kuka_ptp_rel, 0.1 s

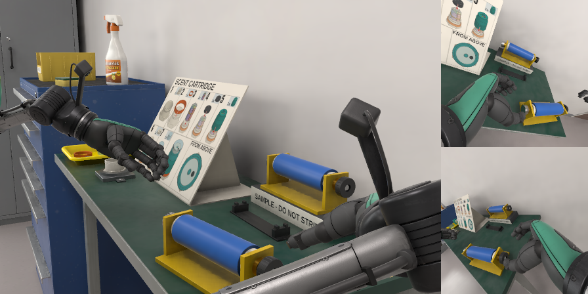R joints -2 53 43 85 116 -84 -1, 437 -475 133, 5 86 -50, 100 -4 3, 55, tips 15 12 124, 24 82 125, 6 82 125, -10 40 66, -22 39 60. L joints 67 41 -67 130 34 -53 116, 458 -88 139, -4 -87 -50, -98 -5 17, 55, tips 15 -12 124, 21 -82 125, 4 -82 125, -12 -83 122, -28 -84 109. Torso joints 149. Base. Camera 5 -769 342, 67 72 -20, 73 -68 0

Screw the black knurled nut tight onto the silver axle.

END
